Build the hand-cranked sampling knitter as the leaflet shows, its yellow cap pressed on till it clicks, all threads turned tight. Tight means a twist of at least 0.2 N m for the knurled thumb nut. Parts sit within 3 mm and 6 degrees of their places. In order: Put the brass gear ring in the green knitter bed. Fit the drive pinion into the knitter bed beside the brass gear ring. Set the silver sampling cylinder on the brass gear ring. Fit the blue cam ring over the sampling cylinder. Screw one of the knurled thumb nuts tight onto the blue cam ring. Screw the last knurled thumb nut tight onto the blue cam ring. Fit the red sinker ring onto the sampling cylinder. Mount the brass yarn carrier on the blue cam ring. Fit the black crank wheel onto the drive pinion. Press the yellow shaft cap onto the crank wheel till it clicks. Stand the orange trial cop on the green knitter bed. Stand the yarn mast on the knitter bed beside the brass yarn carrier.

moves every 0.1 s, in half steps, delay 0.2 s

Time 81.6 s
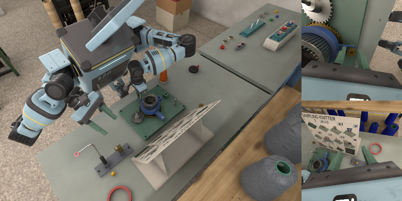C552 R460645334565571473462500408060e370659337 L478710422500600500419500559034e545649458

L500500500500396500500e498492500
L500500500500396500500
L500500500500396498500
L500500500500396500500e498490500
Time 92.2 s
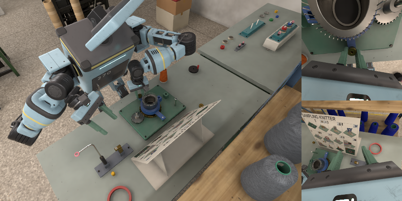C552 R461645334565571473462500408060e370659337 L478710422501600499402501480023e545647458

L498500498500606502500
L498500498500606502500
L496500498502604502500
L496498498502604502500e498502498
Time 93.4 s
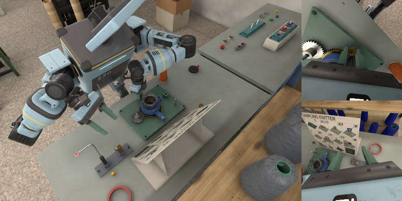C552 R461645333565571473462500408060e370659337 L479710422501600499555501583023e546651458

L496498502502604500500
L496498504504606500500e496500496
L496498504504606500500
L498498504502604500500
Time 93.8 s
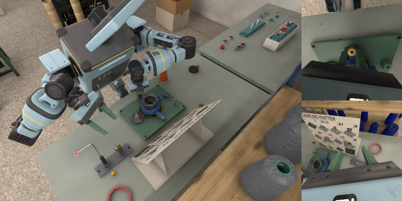C552 R461644333565571473462500408060e370659337 L478710422500600499598500520023e546652458

L498498504502604500500
L498498504502604500500e498498498
L498498504502606500500
L500498502502582500500
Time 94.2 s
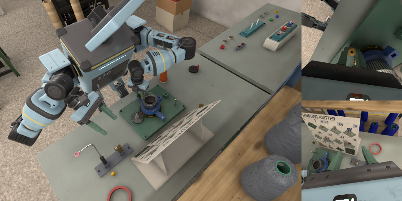C552 R460645333565571473462500408060e370659337 L478710422500600499578499437023e546653458

L500498502502540498500
hold
hold
L500498502502498500511
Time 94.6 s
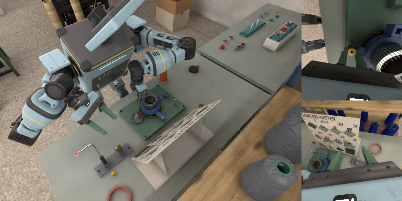C552 R460644333565571473462500408060e370659337 L478711422500600499557499418023e546654458

hold
hold
hold
L500500500500494500500
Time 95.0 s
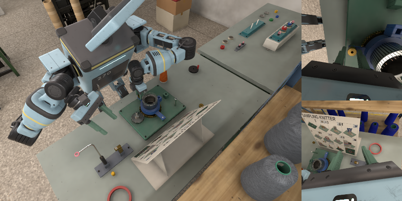C552 R460644334565571473462500408060e370659337 L478710422500600500558500418034e546654458

L500500500500458500500
L500500500500418500500e498490500
L500500500500398498500
L500500500498396498500
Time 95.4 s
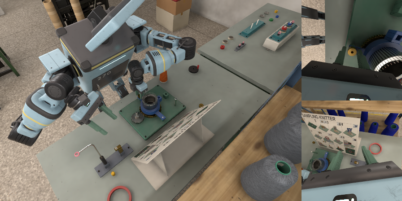C552 R460644334565571473462500408060e370659337 L478710422500600500580500440034e546653458

L500502500498396500500
L500500500500396500500
L500500500500396500500e500492500
L500500500500396500500
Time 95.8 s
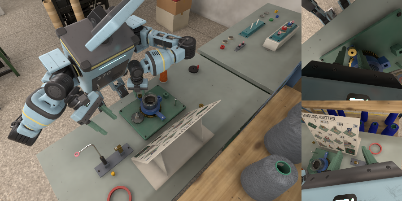C552 R460645334565571473462500408060e370659337 L478710422501600500597499524034e546653458

L500500500500396500500
L500500500498396500500
L500500500498396500500e500488502
L500500500500396500500
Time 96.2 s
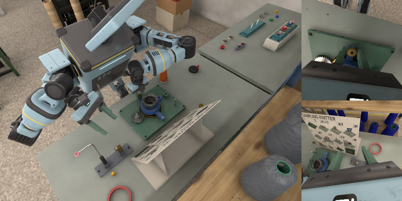C552 R460644333565571473462500408060e370659337 L478710422500600500560500580034e546652458

L500498500500396500500
L500500500500396500500
L500500500500396500500e502492502
L500500500500396500500
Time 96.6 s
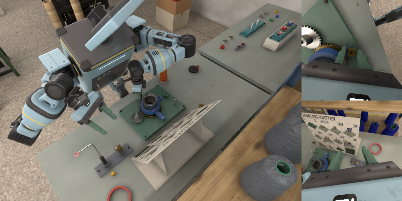C552 R460645333565571473462500408060e370659337 L478710422500600500486500599034e546650458

L500500500500396498500
L500500500500396498500
L500500500498396500500e500488502
L500500500498396500500
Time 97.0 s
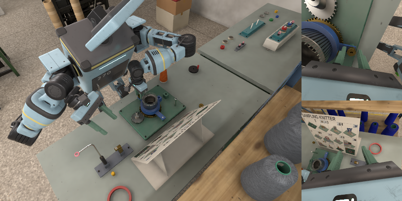C552 R460644334565571473462500408060e370659337 L478710422500600500420500560034e545649458

L500500500500396500500
L500500500500396500500
L500500500500396500500e498490500
L500500500500402500500
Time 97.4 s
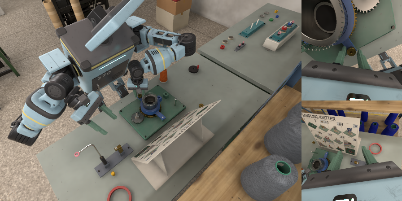C552 R460644334565571473462500408060e370659337 L478710422500600500401500485034e545648458

L500500500500438498500
hold
L500500500500498500500
hold
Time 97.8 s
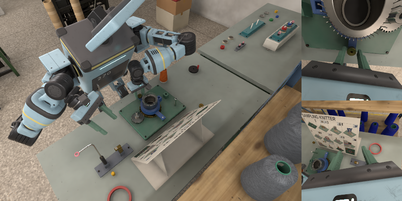C552 R460644334565571473462500408060e370659337 L478710422501600500418500442034e545646458

L500500500500500500466
hold
hold
hold
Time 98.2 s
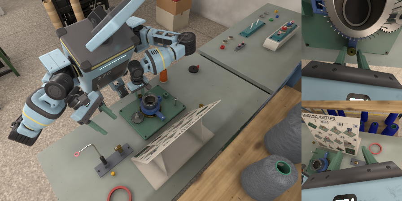C552 R461644334565571473462500408060e370659337 L478710422501600500418500442024e545646458

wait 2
L498500500500508500500
L498500500500544502500
L498500500500584502500
L498500500500602502500e500506500
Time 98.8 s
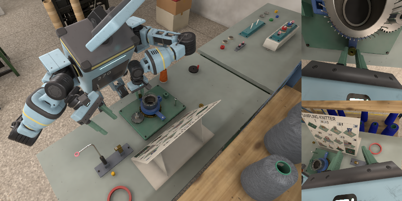C552 R461644334565571473462500408060e370659337 L478710422501600500415500447023e545647458

L498500498500606502500
L498500498500606502500
L498500498502606502500e500504500
L498500500502606502500
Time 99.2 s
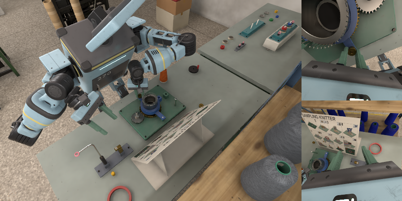C552 R461644334565571473462500408060e370659337 L478710422501600499404501529023e545648458

L496500500500606502500
L496500500502608502500
L496500500502608502500e502504500
L496500500502606502500
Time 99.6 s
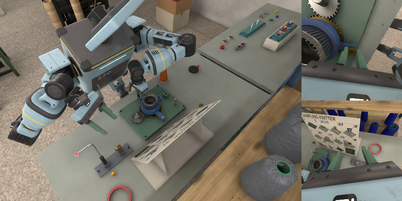C552 R461645333565571473462500408060e370659337 L478710422501600499445501583023e545650458

L496500500502606502500
L496500500502606502500
L496498502502600502500e500504500
L496498502502562502500
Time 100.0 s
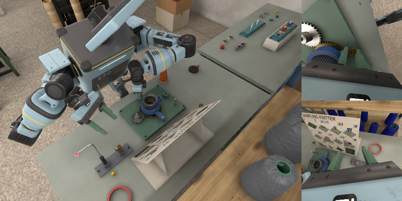C552 R461644334565571473462500408060e370659337 L479710422501600499521501598023e546651458

hold
L496498502502504500500
hold
L496498502502506500500
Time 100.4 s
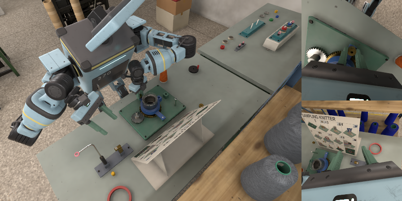C552 R461644333565571473462500408060e370659337 L478710422501600499555500584023e546651458

L496498502502534500500
L496498502502564500500
L496498502502578500500
L496498502502584502500e500500500
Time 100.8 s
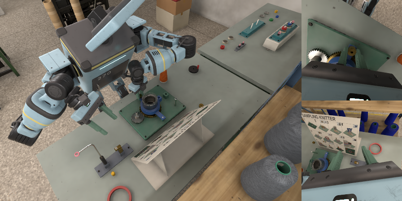C552 R461645333565571473462500408060e370659337 L478710422501600499568500573023e546652458

L498498500502584502500
L498500498500578500500
L498500498500550500500
hold
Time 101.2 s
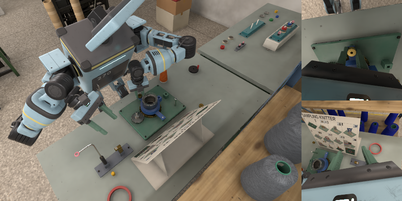C552 R461644334565571473462500408060e370659337 L478710422500600500597500522026e546652458

hold
hold
L498500500500500500514
hold
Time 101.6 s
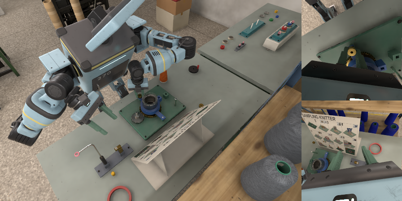C552 R461644334565571473462500408060e370659337 L478710422501600500600499508024e546652458

hold
hold
L500500500500476500500
L500500500500436500500
